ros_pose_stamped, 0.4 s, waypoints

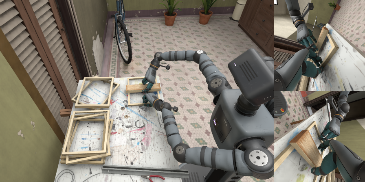R 414 -452 44, 60 1 -80, -1 100 0, 69, tips 15 3 125, 24 88 126, 7 87 126, -10 40 59, -22 40 53. L 415 -323 18, 54 -25 -80, -1 95 -30, 5, tips 14 -38 124, 24 -59 125, 6 -58 125, -10 -42 56, -22 -42 51. Camera 481 420 896, -1 -70 -72, -100 4 -2
right_pose: {position: {x: 0.4143, y: -0.4520, z: 0.0438}, orientation: {x: -0.005, y: 0.950, z: 0.003, w: 0.314}}
right_gripper: {position: 0.0688}
right_thumb: {thumb_x: 0.0152, thumb_y: 0.0033, thumb_z: 0.1246}
right_index: {index_x: 0.0236, index_y: 0.0875, index_z: 0.1257}
right_middle: {middle_x: 0.0066, middle_y: 0.0868, middle_z: 0.1256}
right_ring: {ring_x: -0.0099, ring_y: 0.0400, ring_z: 0.0594}
right_little: {little_x: -0.0221, little_y: 0.0400, little_z: 0.0529}
left_pose: {position: {x: 0.4151, y: -0.3227, z: 0.0178}, orientation: {x: -0.046, y: 0.948, z: -0.144, w: 0.279}}
left_gripper: {position: 0.0050}
left_thumb: {thumb_x: 0.0143, thumb_y: -0.0382, thumb_z: 0.1237}
left_index: {index_x: 0.0240, index_y: -0.0589, index_z: 0.1252}
left_middle: {middle_x: 0.0062, middle_y: -0.0575, middle_z: 0.1247}
left_ring: {ring_x: -0.0105, ring_y: -0.0421, ring_z: 0.0562}
left_little: {little_x: -0.0219, little_y: -0.0419, little_z: 0.0510}

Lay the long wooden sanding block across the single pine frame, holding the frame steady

right_pose: {position: {x: 0.3915, y: -0.4520, z: 0.0934}, orientation: {x: -0.006, y: 0.949, z: 0.003, w: 0.314}}
right_gripper: {position: 0.0681}
right_thumb: {thumb_x: 0.0153, thumb_y: 0.0053, thumb_z: 0.1246}
right_index: {index_x: 0.0235, index_y: 0.0888, index_z: 0.1257}
right_middle: {middle_x: 0.0065, middle_y: 0.0880, middle_z: 0.1256}
right_ring: {ring_x: -0.0101, ring_y: 0.0402, ring_z: 0.0635}
right_little: {little_x: -0.0207, little_y: 0.0394, little_z: 0.0590}
left_pose: {position: {x: 0.4150, y: -0.3225, z: 0.0177}, orientation: {x: -0.044, y: 0.949, z: -0.139, w: 0.281}}
left_gripper: {position: 0.0000}
left_thumb: {thumb_x: 0.0162, thumb_y: -0.0515, thumb_z: 0.1190}
left_index: {index_x: 0.0224, index_y: -0.0516, index_z: 0.1221}
left_middle: {middle_x: 0.0058, middle_y: -0.0516, middle_z: 0.1216}
left_ring: {ring_x: -0.0107, ring_y: -0.0424, ring_z: 0.0560}
left_little: {little_x: -0.0212, little_y: -0.0411, little_z: 0.0518}
